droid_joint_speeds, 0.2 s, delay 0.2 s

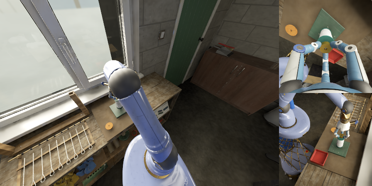R joints -34 30 -25 91 14 62 71, 530 137 182, 0 0 -100, 42 -91 0, 28, tips 0 -22 146, 19 11 146, -19 11 146. Torso joints 519. Base. Camera 16 125 743, 64 -22 -73, -32 -95 0

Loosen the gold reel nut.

[0.34, -0.04, 0.49, -0.01, -0.30, -0.01, -2.04, 0.91, 0.000, 0.000, 0.000, 0.000, 0.000, 0.000, 0.000, 0.000, 0.000, 0.000, 0.000, 0.000, 0.00]
